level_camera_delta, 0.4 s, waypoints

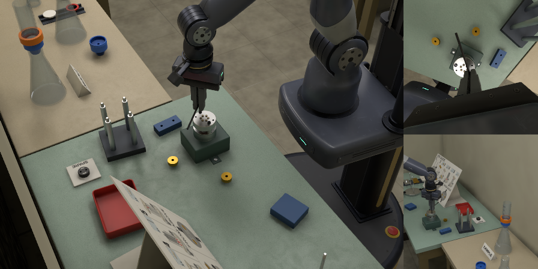R -24 871 949, 0 100 -1, -95 0 30, 3. Base. Camera 1009, -1 72 70, 100 2 0

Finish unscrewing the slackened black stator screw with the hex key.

R506500501500403501497 B500500500
